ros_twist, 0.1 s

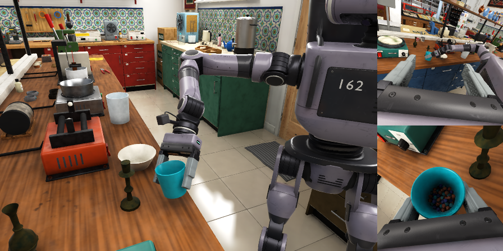R 489 -437 69, 74 6 -67, -10 -97 -20, 75. L 311 87 375, 24 -97 -10, -96 -24 10, 94. Camera 941 -210 457, -84 -34 -42, -38 92 1

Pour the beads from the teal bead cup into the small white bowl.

right_twist: {linear: {x: -0.096, y: -0.070, z: 0.086}, angular: {x: 0.55, y: -0.09, z: -0.48}}
right_gripper: {position: 0.066}
left_twist: {linear: {x: 0.000, y: 0.000, z: 0.000}, angular: {x: 0.00, y: 0.00, z: 0.00}}
left_gripper: {position: 0.094}
